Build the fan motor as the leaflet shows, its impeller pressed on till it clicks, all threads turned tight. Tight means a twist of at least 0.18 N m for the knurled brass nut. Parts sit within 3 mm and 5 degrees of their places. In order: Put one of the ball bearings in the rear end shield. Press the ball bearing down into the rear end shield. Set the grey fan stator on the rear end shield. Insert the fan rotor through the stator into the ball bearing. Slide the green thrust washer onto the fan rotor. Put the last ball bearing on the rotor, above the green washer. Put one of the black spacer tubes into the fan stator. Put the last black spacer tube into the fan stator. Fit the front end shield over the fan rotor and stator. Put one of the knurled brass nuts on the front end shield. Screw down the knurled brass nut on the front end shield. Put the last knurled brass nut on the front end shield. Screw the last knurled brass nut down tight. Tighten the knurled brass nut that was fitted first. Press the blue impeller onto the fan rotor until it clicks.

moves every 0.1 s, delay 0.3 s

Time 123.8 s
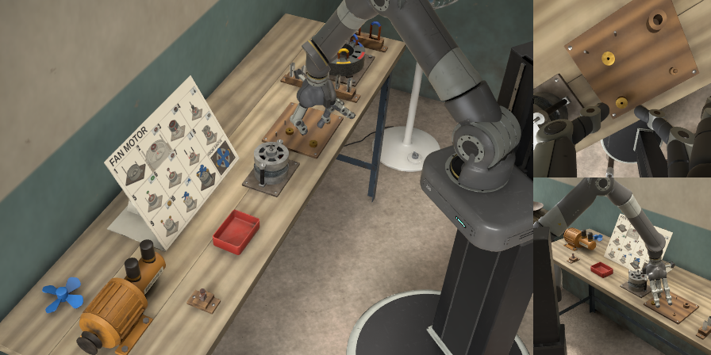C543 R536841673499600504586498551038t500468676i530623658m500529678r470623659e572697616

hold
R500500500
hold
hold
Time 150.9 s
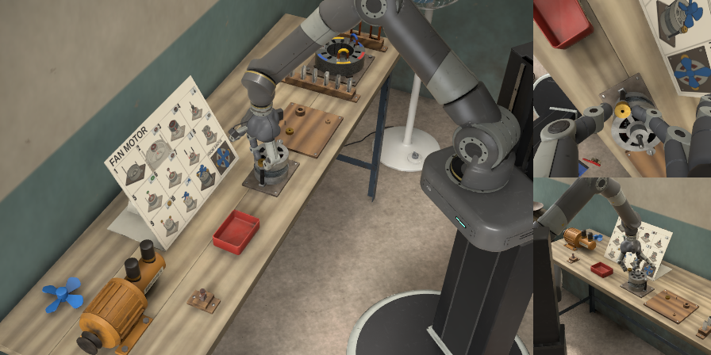C543 R497833628500600500431500573029t500473676i530619662m500525678r470624658e567696609

R500501500500446499500e509508518
R500500500500450499500
R500500500499469500500i500501499
hold
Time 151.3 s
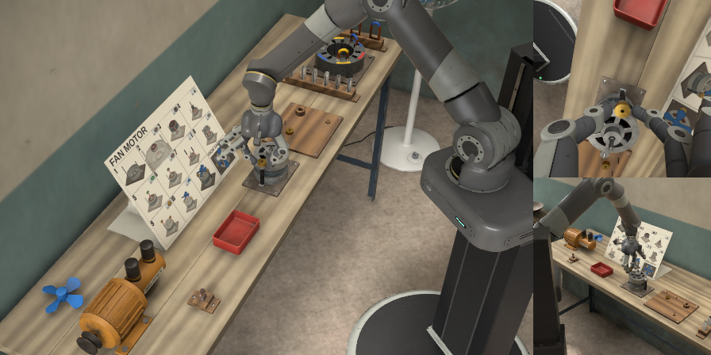C543 R497833628500600500400500497029t500473676i530623659m500525678r470624657e570699616

R500500500500499500500
hold
Rt500504500m500495499
R500499500500500500500m500494499
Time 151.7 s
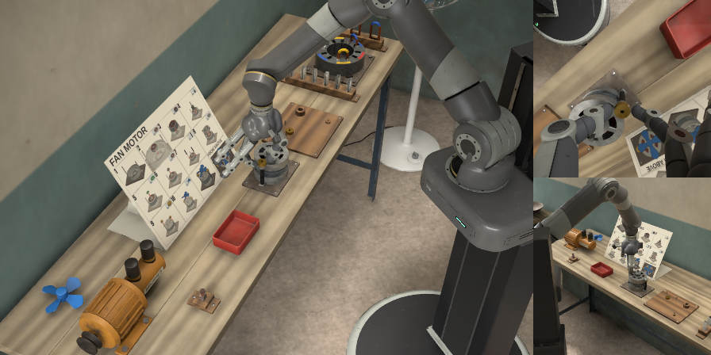C543 R497833628500600500408500460029t500473676i530625657m500525678r470624657e572700619

R500500500500499500500t500504500m500495500
R500500500500500500500t500499500m500499500
R501500500500505500500t500503499i500498501m500493498r500498502
R501500500500524500500t500508497i500495505m500486494r500494505
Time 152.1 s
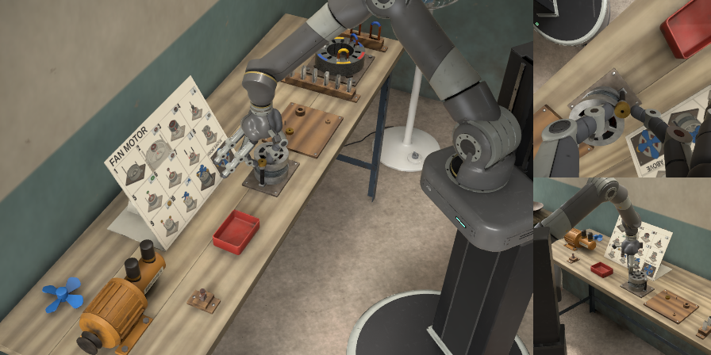C543 R497833628500600500408500460023t500475676i530625657m500522678r470624657e572700619

R500500500500544500500t500511496i500493506m500483493r500493506
R500500500500553500500t500509497i500492506r500492506
R501499500500555500500t500510497i500492506m500483494r500492506
R501499500500555500500i500492506r500492506e492494485
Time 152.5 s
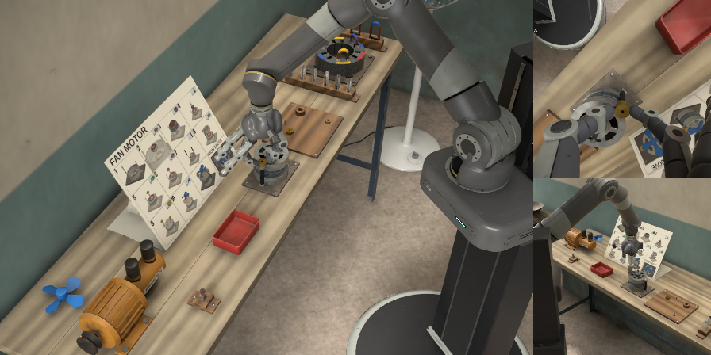C543 R497833628500600500401500484020t500477675i530621660m500521678r470621660e570699616

R500499500500554500500i500492505r500492505
R501499500500554500500i500492505r500492505
R501500500500554500500i500492505r500492505e492496484
R501500500500555500500i500492505r500492505
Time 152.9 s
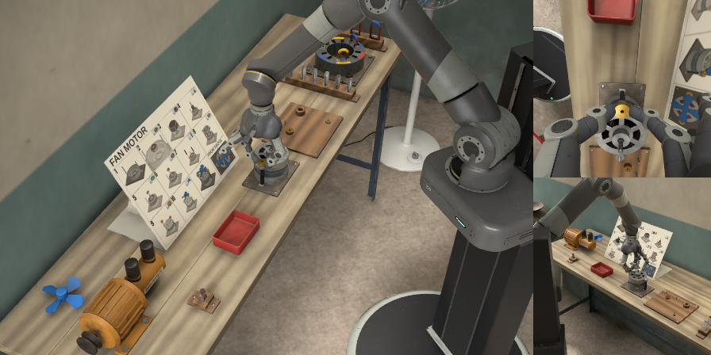C543 R497833628500600500422500562019t500478675i530612667m500520678r470612667e566696609

R501499500500555500500i500492505r500492505
R500499500501554499500i500494503r500492504e491498483
R500500500500554499500
R501500500500554500500
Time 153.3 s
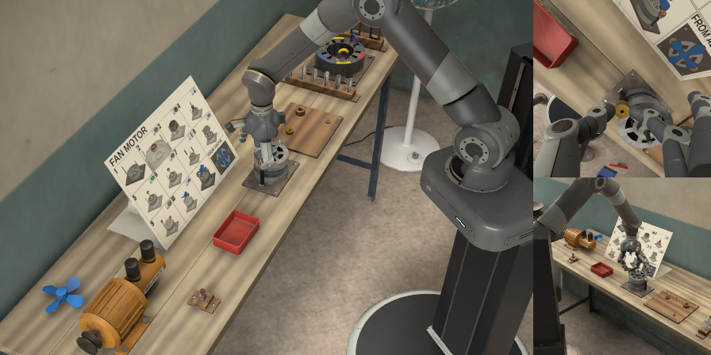C543 R497833628500600499494501600019t500477675i530603673m500520678r470603673e562695601

R501499500501554500500i500498501r500497501
R500499499501554500500
R500500499500554500500e491502482
R500500500500554500500
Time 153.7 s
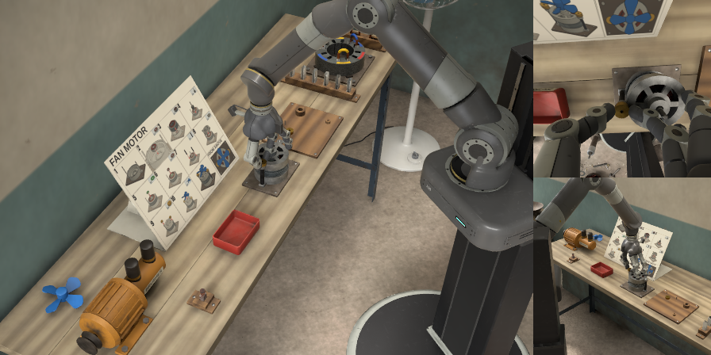C543 R497833629500600500569500572019t500477675i530598675m500520678r470596676e558695593

R500499500500551500500t500508497m500488495
R500499500501531500500t500503499m500496499
Rt500499500m500501500
R500499500500501500500t500498500m500502500
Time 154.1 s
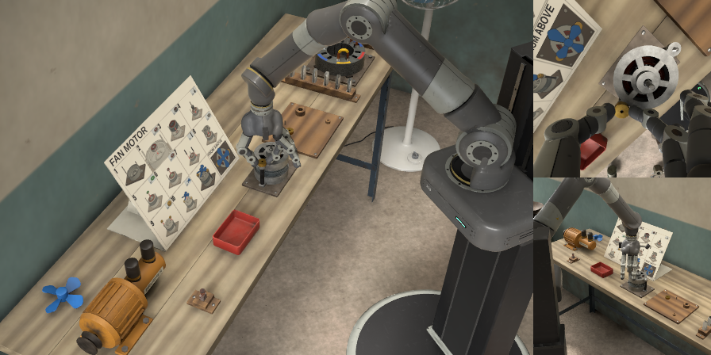C543 R497833628500600500600500498019t500477675i530596676m500520678r470594676e554696585

R500500500500496500500t500497500m500502500
R500500500500477500500e505498511
R500500500500456499500m500501500
R500499500500447500500i500508496m500502500r500509496
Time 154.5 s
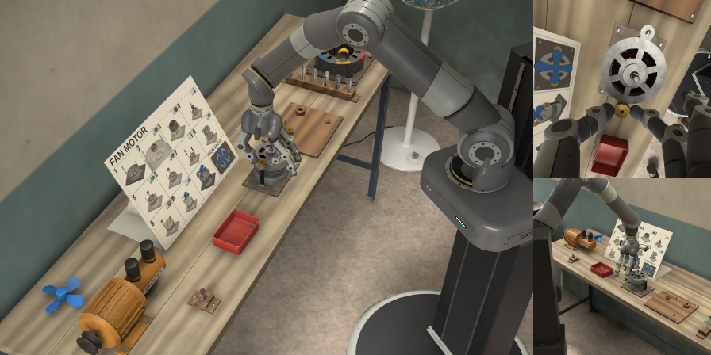C543 R497833628500600500598500480023t500476676i530596676m500522678r470594676e554696584

R500500499500445500500i500512493r500513494
R501500500500446500500i500516490r500517491e511499522
R501500500499446500500t500499500i500518488r500516490
R500500501499446500500i500515489r500514490
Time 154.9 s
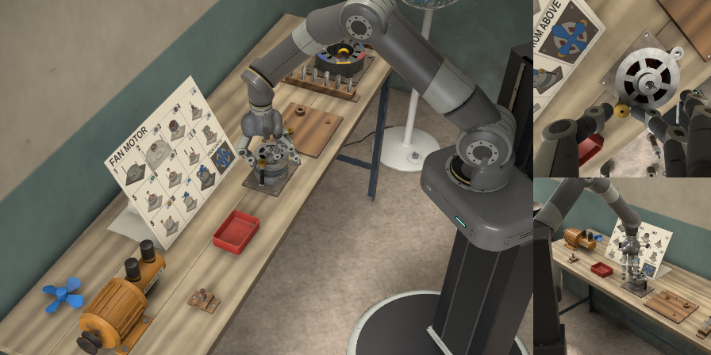C543 R497833628500600500590500544027t500474675i530600675m500524678r470598675e557695591

R500500500500446500500i500511491r500512490
R500500499500446500500i500506495r500508493
R500500500500445500500i500504497e511503520
R500500500500445500500r500503498
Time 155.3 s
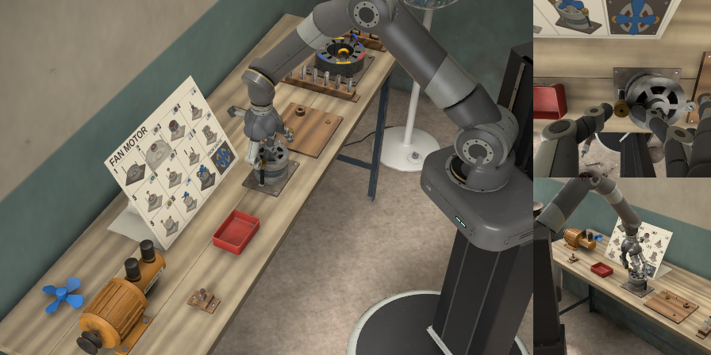C543 R497833629500600500528500596028t500473676i530619662m500524678r470617663e561695599

R501500500499446500500i500501499r500502498
R500500500499446500500
R500500500500446500500
R500500500500446500500i500503497r500504496e509505517
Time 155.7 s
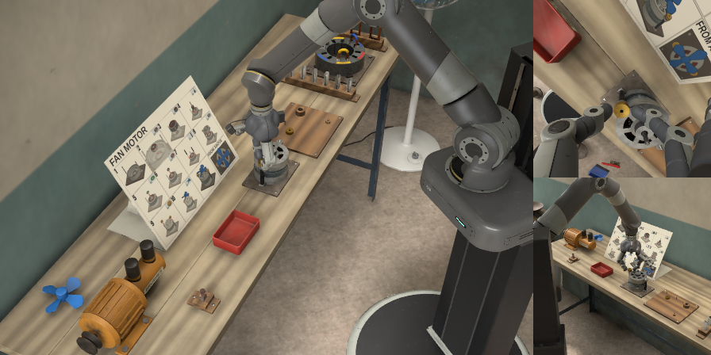C543 R497833628500600500447500585028t500473676i530624657m500525678r470624657e566696607

R500500499500446500500r500505496
R500500501500446500500
R500500500500450500500t500503500i500503497m500496500
R500500500500468500500t500504500m500495500
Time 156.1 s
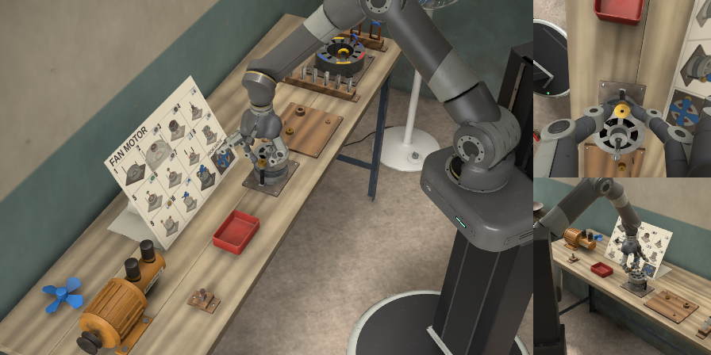C543 R497833628500600500404500528028t500473676i530622660m500525678r470620661e569698613

Rt500504500m500495500
Rt500504500i500503497m500499500
R501500499500505500500t500502499i500502498m500495498r500499501
R501500499500524500500t500506498i500499501m500488496r500496504e498498496
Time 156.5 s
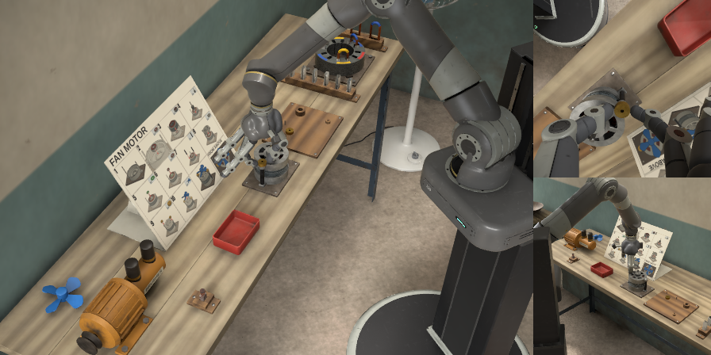C543 R497833629500600500409500460023t500475676i530622660m500522678r470625657e572700618

R500500500500544500500t500509496i500495504m500481492r500493506
R500500500500553500500i500493506m500482493r500492507
R500499500500555500500t500510497i500492506m500482494r500492506
R501499500500555500500i500492506r500492506e492495486
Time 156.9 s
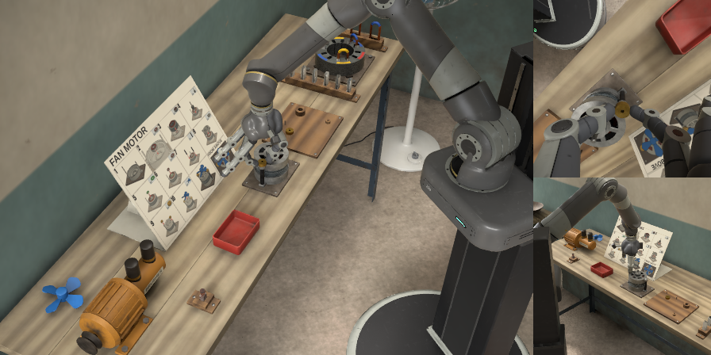C543 R497833628500600500401500484020t500477675i530620661m500521678r470623659e570699616

R501499500500554500500i500493505r500492506
R501500500500554500500m500483493r500492505
R501500500500555500500i500498501m500482493r500493505
R501499500500555500500r500496502
